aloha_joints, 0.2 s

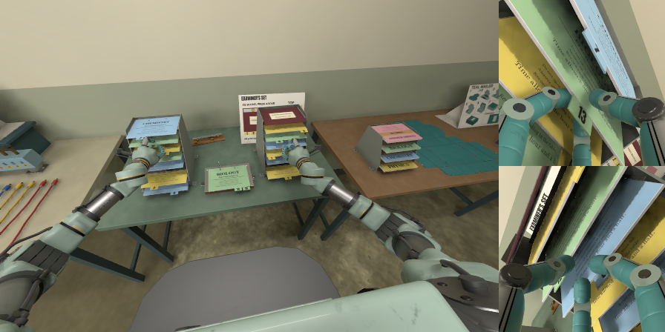R joints 29 41 -43 95 -8 -43 -97, 678 -301 201, 98 0 -21, -21 0 -98, 18, tips 0 -17 147, 14 9 146, -14 9 146. L joints 44 41 -52 83 -4 -38 -97, 742 317 234, 98 0 -21, 21 0 98, 18, tips 0 17 147, 15 -9 147, -15 -9 147. Torso joints 483. Base. Head -9 47. Camera 106 -13 719, 67 -11 -73, -16 -99 0
[0.760, 0.710, -0.911, 1.442, -0.065, -0.655, -1.687, 0.13, 0.000, 0.017, 0.147, 0.015, -0.009, 0.147, -0.015, -0.009, 0.147, 0.514, 0.717, -0.756, 1.652, -0.147, -0.745, -1.691, 0.12, 0.000, -0.017, 0.147, 0.014, 0.009, 0.146, -0.014, 0.009, 0.146, 0.483, 0.000, 0.000, 0.000, -0.161, 0.820]

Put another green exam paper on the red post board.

[0.762, 0.708, -0.913, 1.438, -0.064, -0.653, -1.689, 0.11, 0.000, 0.015, 0.147, 0.013, -0.008, 0.147, -0.013, -0.007, 0.147, 0.513, 0.717, -0.755, 1.654, -0.147, -0.746, -1.691, 0.13, 0.000, -0.017, 0.147, 0.014, 0.009, 0.146, -0.014, 0.009, 0.146, 0.483, 0.000, 0.000, 0.000, -0.161, 0.820]
